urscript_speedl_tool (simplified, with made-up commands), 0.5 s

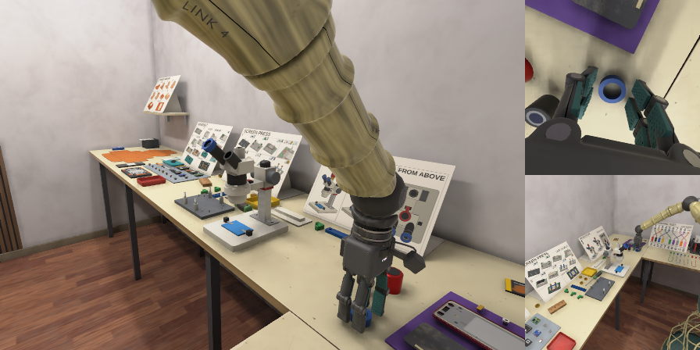R 193 368 437, 0 100 0, -78 0 -63, 53. Base. Camera 393, 0 25 97, 100 -2 0

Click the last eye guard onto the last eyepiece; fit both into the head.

speedl(in_tool([-0.001, 0.000, 0.011, 0.00, 0.00, 0.00]), a=5)
rq_move(197)
set_base([0.000, 0.000, 0.000])
